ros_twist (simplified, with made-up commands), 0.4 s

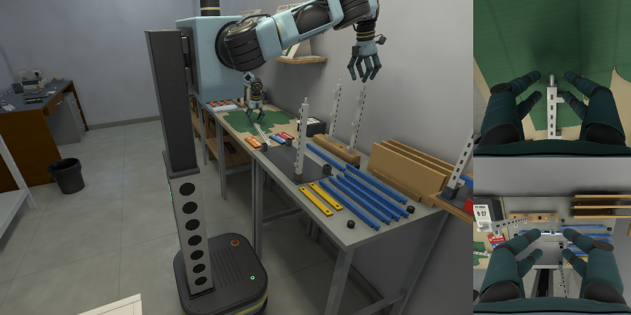R 621 -98 1157, 18 0 -98, 0 -100 0, 32, tips 18 -24 131, 19 24 131, -19 24 131, -19 -24 131. L 434 492 826, 3 14 -99, 98 -20 0, 34, tips 18 25 131, 19 -25 131, -19 -25 131, -19 25 131. Base. Camera -193 -855 1350, 31 83 -47, 93 -36 -3

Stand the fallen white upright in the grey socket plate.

right_twist: {linear: {x: 0.000, y: 0.000, z: 0.000}, angular: {x: 0.00, y: 0.00, z: 0.00}}
right_gripper: {position: 0.032}
right_thumb: {thumb_x: 0.000, thumb_y: 0.000, thumb_z: 0.000}
right_index: {index_x: 0.000, index_y: 0.000, index_z: 0.000}
right_middle: {middle_x: 0.000, middle_y: 0.000, middle_z: 0.000}
right_ring: {ring_x: 0.000, ring_y: 0.000, ring_z: 0.000}
left_twist: {linear: {x: -0.001, y: -0.002, z: -0.036}, angular: {x: 0.00, y: 0.00, z: 0.00}}
left_gripper: {position: 0.034}
left_thumb: {thumb_x: 0.000, thumb_y: 0.000, thumb_z: 0.000}
left_index: {index_x: 0.000, index_y: 0.000, index_z: 0.000}
left_middle: {middle_x: 0.000, middle_y: 0.000, middle_z: 0.000}
left_ring: {ring_x: 0.000, ring_y: 0.000, ring_z: 0.000}
cmd_vel: {linear: {x: 0.000, y: 0.000}, angular: {z: 0.000}}
